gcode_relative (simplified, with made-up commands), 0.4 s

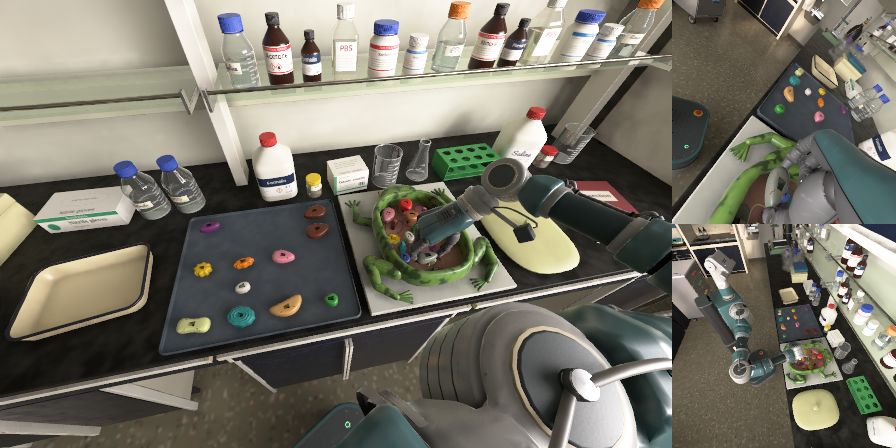R 244 -425 102, 1 1 -100, 47 88 2, 31, tips 15 15 125, 15 77 125, 6 45 66, -10 42 59, -22 41 53. Base. Head -38 49. Camera 110 -54 602, 51 -40 -76, -61 -79 0

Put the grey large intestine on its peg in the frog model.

G91 G1 X-19.8 Y-28.3 Z-14.0 A0.4 B0.2 C1.6 S15.8
